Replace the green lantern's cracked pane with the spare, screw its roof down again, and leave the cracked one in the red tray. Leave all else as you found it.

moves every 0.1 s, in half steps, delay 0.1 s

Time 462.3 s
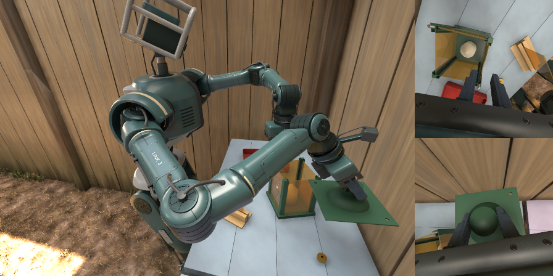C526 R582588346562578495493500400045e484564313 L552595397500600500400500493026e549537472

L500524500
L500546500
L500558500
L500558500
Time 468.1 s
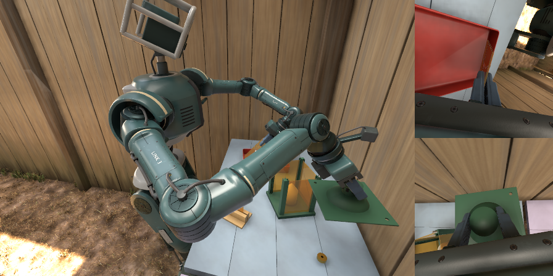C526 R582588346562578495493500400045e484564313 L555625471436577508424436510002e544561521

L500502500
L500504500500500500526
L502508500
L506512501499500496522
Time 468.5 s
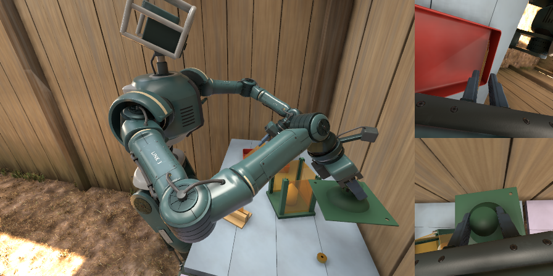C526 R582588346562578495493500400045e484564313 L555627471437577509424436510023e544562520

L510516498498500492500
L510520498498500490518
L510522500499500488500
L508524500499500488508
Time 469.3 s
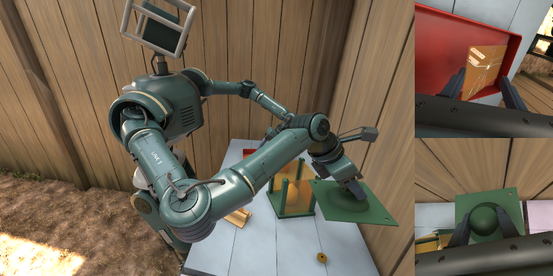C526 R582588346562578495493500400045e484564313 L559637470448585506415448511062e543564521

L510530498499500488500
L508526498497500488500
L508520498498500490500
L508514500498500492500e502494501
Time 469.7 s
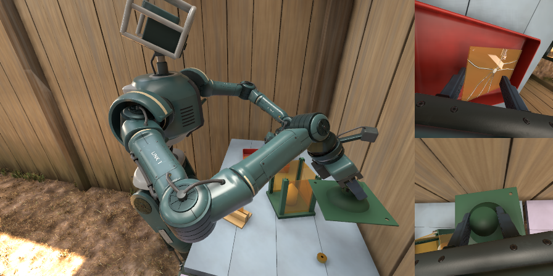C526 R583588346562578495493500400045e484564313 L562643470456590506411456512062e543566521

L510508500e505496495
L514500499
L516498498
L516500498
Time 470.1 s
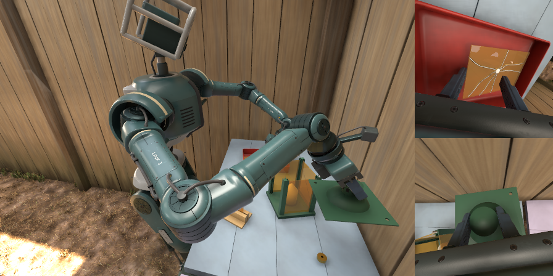C526 R583587346562578495493500400045e484564313 L564645470459591505409459512062e543565521

L510500498
hold
L500500500
hold
L500496500
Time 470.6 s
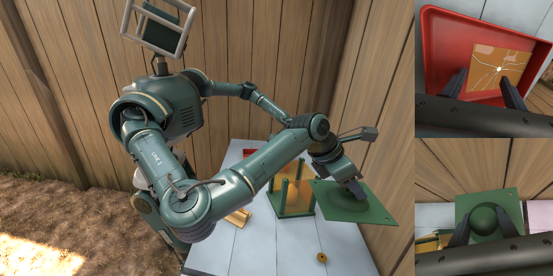C526 R582588346562578495493500400045e484564313 L566645469459591505410459512062e544566519

L504472499
L509442496
L505420485503496497500
L491414471505490495470
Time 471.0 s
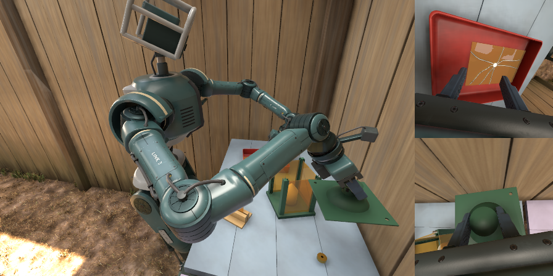C526 R583588346562578495493500400045e484564313 L567637469460591505409459512062e544563520

L469430448506480490500
L450454428509474488500
L439466418509472486500
L437468416507470486500e515478468
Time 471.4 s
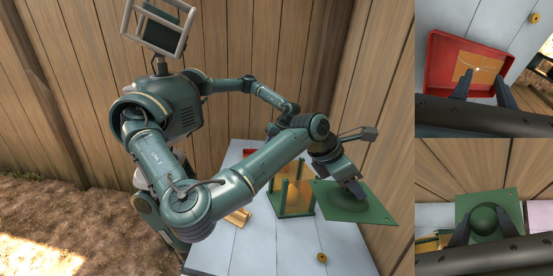C526 R582588346562578495493500400045e484564313 L560624456466594505406466496036e545557520

L437470416507468486500
L437468416507468486500
L437468416505468486500
L437468416505468486500
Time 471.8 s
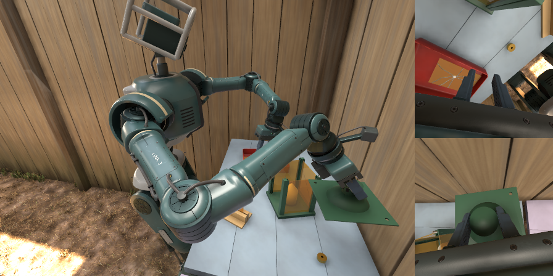C526 R583588346562578495493500400045e484564313 L546617438475597503407477473032e549552511

L437468418505468486500
L437468416503468487500
L439470418501468487500
L437468416501468487500e498464406
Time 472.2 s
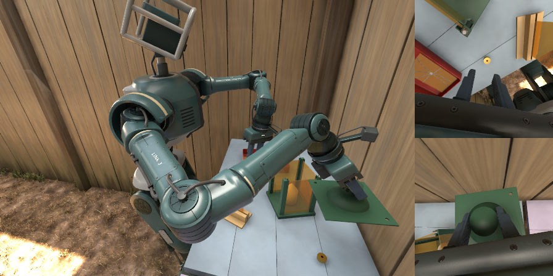C526 R583588346562578495493500400045e484564313 L534611423483599502412486454032e552548495

Re500496500 L437468416501468487500e491462401
L437468418501468487500
L440468420499468488500
L440470422499468488500
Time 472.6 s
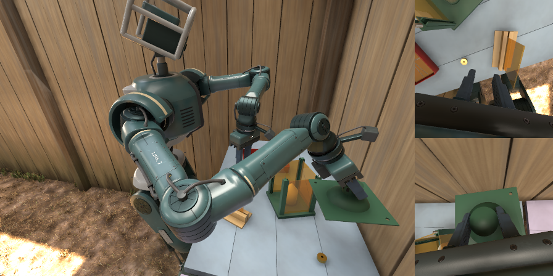C526 R583587346562578495493500400045e484564313 L521604405492600501425495434032e550541474

L450476436500474490500
L464482453498482492500
L482490476
hold
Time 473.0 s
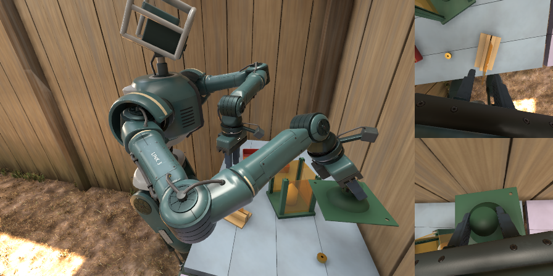C526 R582588346562578495493500400045e484564313 L510598390500600500439500421032e544535457

hold
L500500502500500500500
L500504500
L496522499
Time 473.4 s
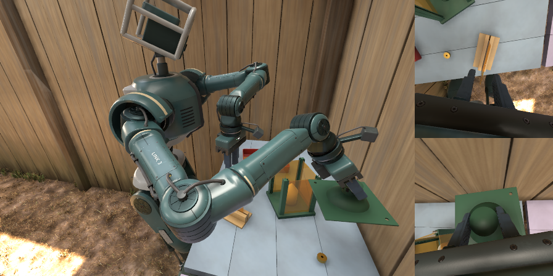C526 R582588346562578495493500400045e484564313 L510598390500600500439500421032e543535456

L493544497
R500498500 L491554498500502500500
L493554497
L496552499
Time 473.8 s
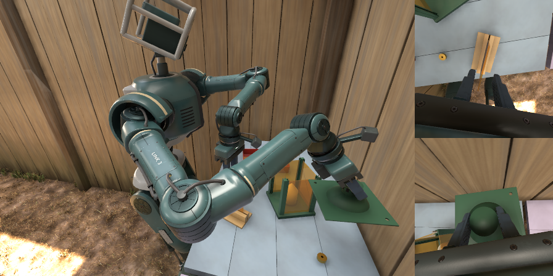C526 R583588346562578495493500400045e484564313 L508607389500600500438500421032e543539454

L498546499
L500542500
L500538500
L500522500
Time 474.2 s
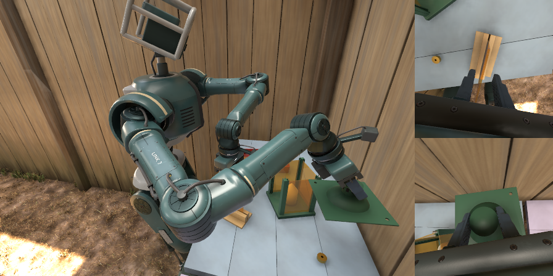C526 R583587346562578495493500400045e484564313 L508616389500600500438500421032e543544453

hold
L500500500
L500500500500500500468
hold
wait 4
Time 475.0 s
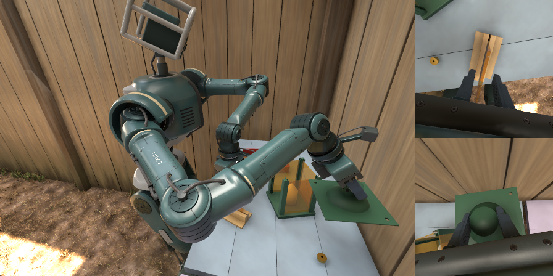C526 R583587346562578495493500400045e484564313 L508619389500600500439500421032e543546452

hold
hold
hold
hold
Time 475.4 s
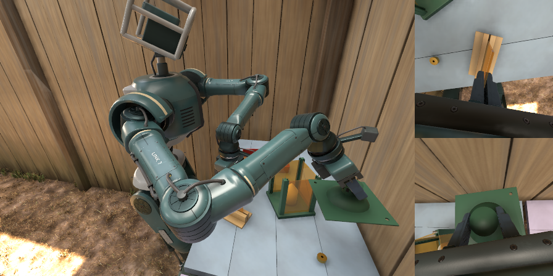C526 R583587346562578495493500400045e484564313 L508619389500600500439500421003e543546452

hold
hold
L500472502
L500444502
L502428501500502500500
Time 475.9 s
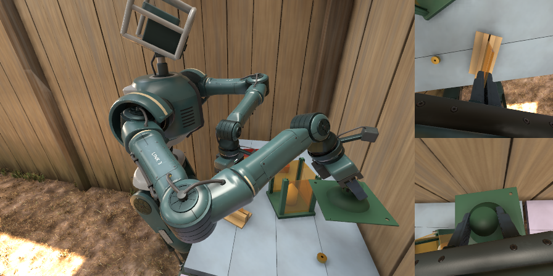C526 R583588346562578495493500400045e484564313 L508615389500600500438500421002e543545453

L508424500500506500500
L525422502502514500500
L543424506502524500500
L556426509502532501500
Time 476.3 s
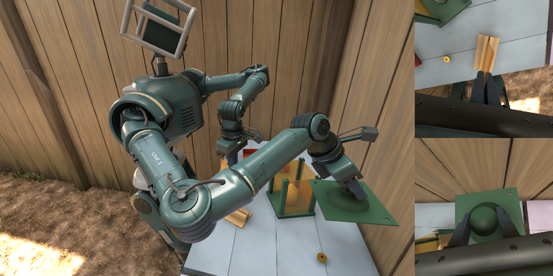C526 R583587346562578495493500400045e484564313 L512599390500600501433501426002e544537456

L562430510502536501500
L564432510504538501500
L562434510504538501500
L562432508502538501500
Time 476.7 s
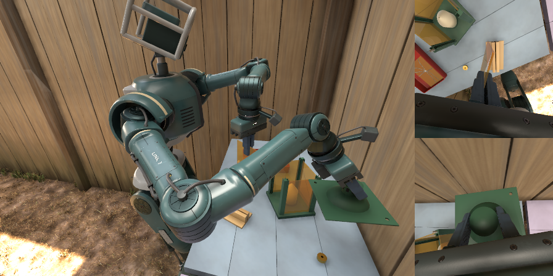C526 R583587346562578495493500400045e484564313 L523586392500600502417501444002e545532462

L564434510502538501500
L568438509504538501500
L570446510504536501500
L573460512502536501500e494474508
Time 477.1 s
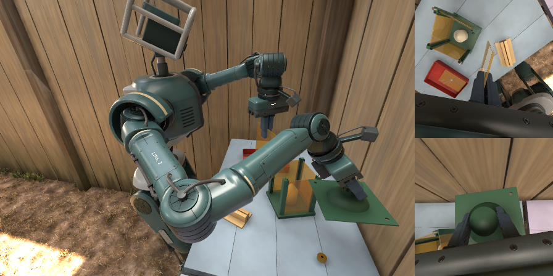C526 R583587346562578495493500400045e484564313 L539570394499600505404501472002e545527465

L571476512502532501500e493476506
L551502508500522500500
L527528502500514500500
L511526502
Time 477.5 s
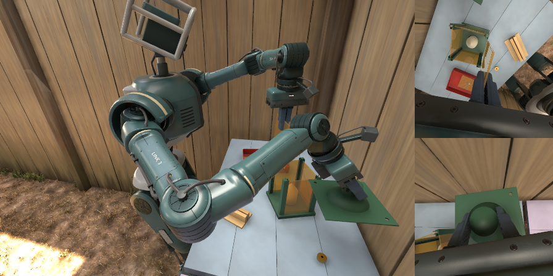C526 R583587346562578495493500400045e484564313 L552568396500600506400500492002e544524466

hold
L498500500
hold
hold
hold
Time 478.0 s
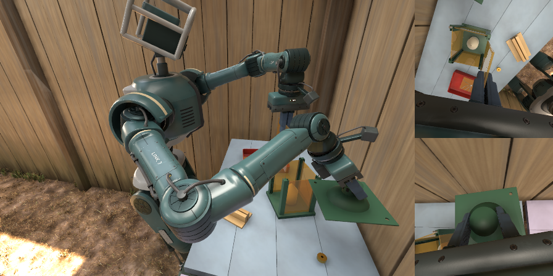C526 R583587346562578495493500400045e484564313 L553570396500600506400500494002e545526466

hold
L498498500
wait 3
L498508499
L497516497
L499520496498500500500
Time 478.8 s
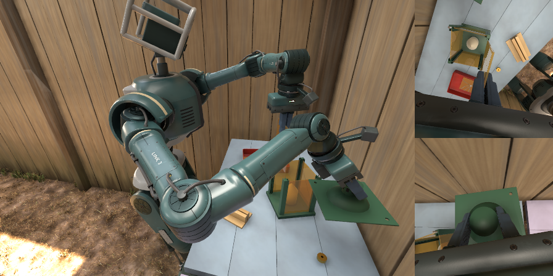C526 R583587346562578495493500400045e484564313 L552572396500600506400500494002e545526466

L500520498
L500520502
L500516502
L500512500
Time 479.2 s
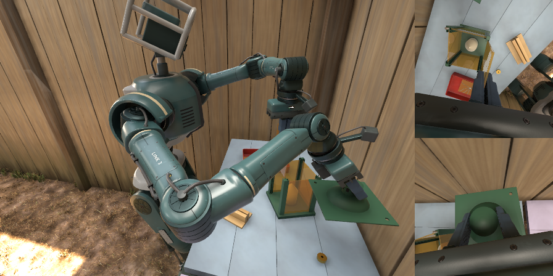C526 R583587346562578495493500400045e484564313 L552576395500600505400500493002e546529467

L500510500
L500506498
L499502496
L500504498
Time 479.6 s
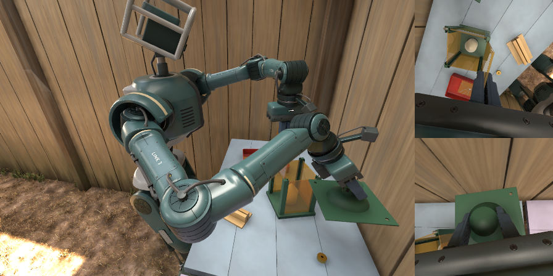C526 R583587346562578495493500400045e484564313 L552578395499600505400500493002e546530467

L500508500498500500500
L499512504496500499500
L499514506494500499500
L500518508492500500500
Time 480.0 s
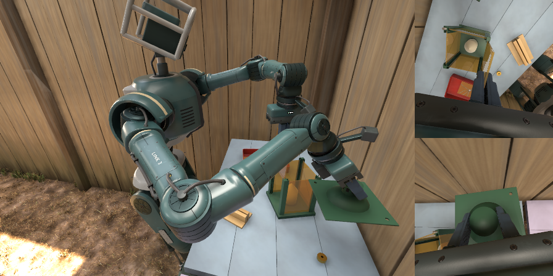C526 R583587346562578495493500400045e484564313 L552580395500600504400500493002e546531467

L500518508492500500500
L499512504
L499504502
hold
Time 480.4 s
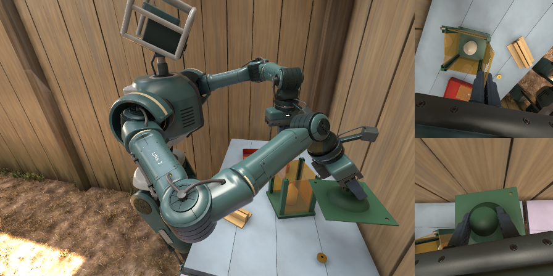C526 R583587346562578495493500400045e484564313 L552583397500600499400500493002e548533472

hold
hold
hold
L500524500
L500550500
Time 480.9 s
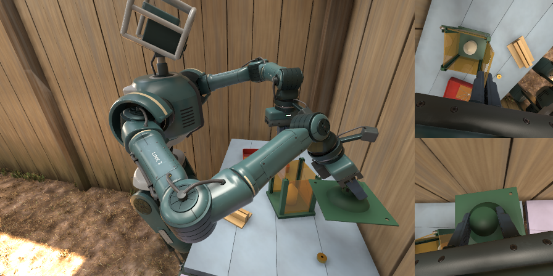C526 R583587346562578495493500400045e484564313 L552583397500600500400500493002e548533472

L500568500
L500574500498500500500
L498576500
L500574500
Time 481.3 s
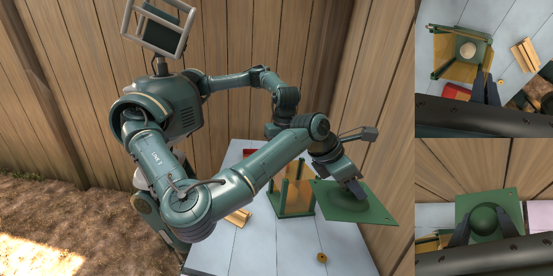C526 R583587346562578495493500400045e484564313 L552597397500600499400500493002e550540472

L500568500
L500562500
L498546500
L498530500
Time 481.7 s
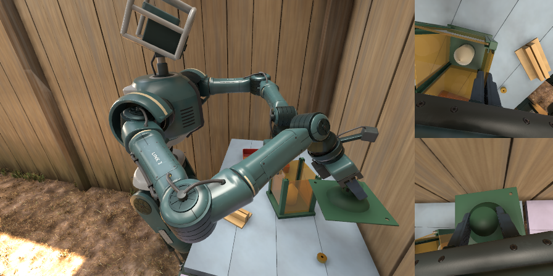C526 R583587346562578495493500400045e484564313 L552613397500600499400500493002e550547472

L498522500
L498518500
L498510500
hold
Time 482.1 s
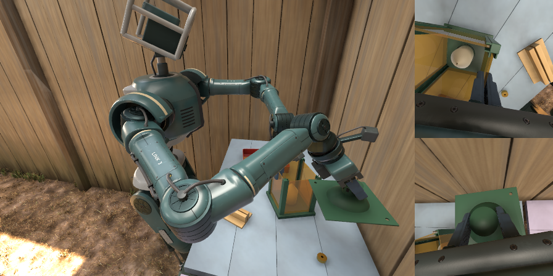C526 R583587346562578495493500400045e484564313 L552618397500600499400500493002e550550471

hold
L498502500500500500519
hold
hold
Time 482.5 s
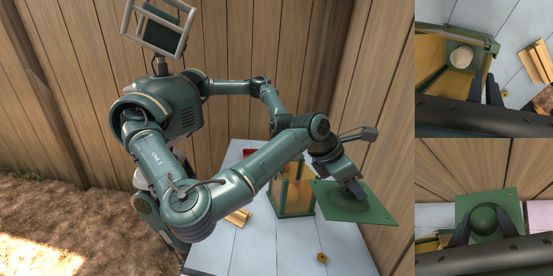C526 R583587346562578495493500400045e484564313 L552618397500600499400500493013e550551471

hold
L500484500
L500456500
L497428503500496500500
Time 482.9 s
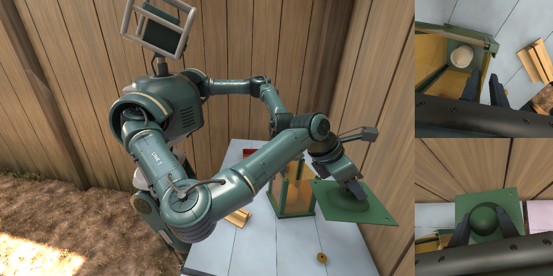C526 R583588346562578495493500400045e484564313 L552616397500600499400500493021e550550472

L490410511500488500500
L475420524500472500522
L458456541500452500500
L449488553500438500500e503474547
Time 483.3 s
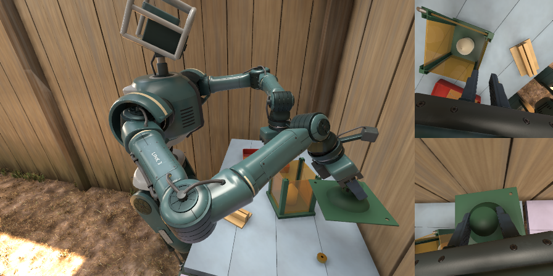C526 R583587346562578496493500400045e484564313 L548599401500600498402500478026e550541475

L445500556500436500500
R491498514500498500500 L446508552500436502500
R480498536500496502500 L452518548500434502500
R465500560500492502500 L457526543500434502500
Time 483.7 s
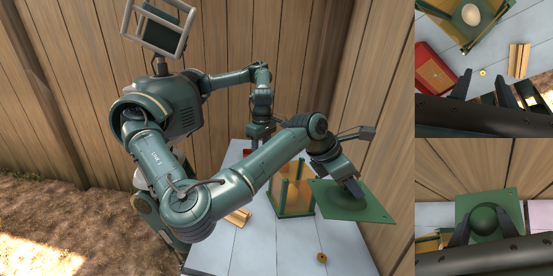C526 R582587347562578496494500400045e484564312 L538600411500600499419500441043e551537485

R455500580500488500500 L462536538500436500500
R449500588500488500500 L467548533500436500500
R447500591500488500500 L470558530500436500500
R448500592500488500500 L473564527500434502500
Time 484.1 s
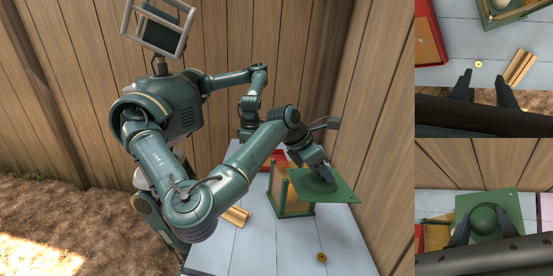C526 R572587365562578501502500400045e485565313 L529609420500600499461500408043e551540490

R448500592500486502500 L477568524500434500500
R448500592500486502500 L478576522500438500500
R449500590500488500500 L480586519500446500500e503546495
R455500578500490500500e533500527 L485582514500460500500
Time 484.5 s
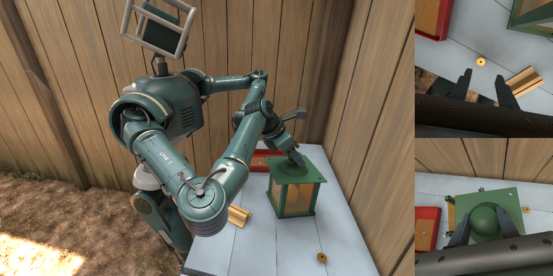C526 R560588385561579507511500401045e490567317 L524625425500600500507500400043e552548491

R467500559500492500500e525498521 L493568506500478500500
R480498536502494500500 L498544500
R490500517 L500520500
L500504500
